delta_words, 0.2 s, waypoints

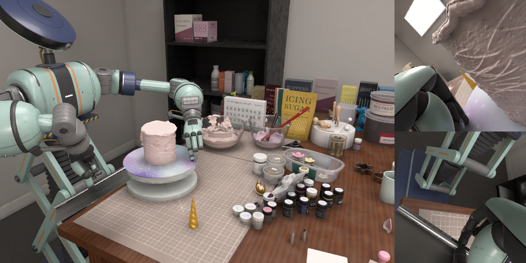R -282 434 694, 37 91 -17, -37 31 88, 0, tips 19 38 106, 19 57 107, 6 45 63, -10 43 56. L -20 448 907, 11 92 -37, -2 37 93, 0, tips 21 -44 81, 17 -48 124, 6 -43 75, -10 -40 67. Camera 553, 0 36 93, 100 1 0

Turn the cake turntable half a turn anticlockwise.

R right 0 tipaway 0t501513493i502485489m500500500r500500500 L right 1 down 1 away 4 cw 1t501500500i500499500m500500501r500500500
